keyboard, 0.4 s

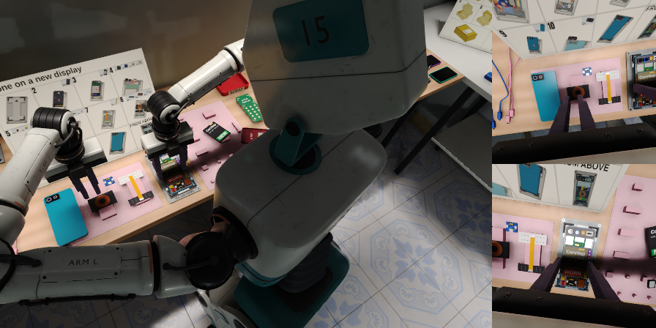R -128 810 540, 0 100 0, 85 0 53, 64. L -318 766 428, 0 100 0, 85 0 53, 18. Base. Camera 1665, 10 81 58, 99 -12 0

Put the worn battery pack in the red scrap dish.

R> f3
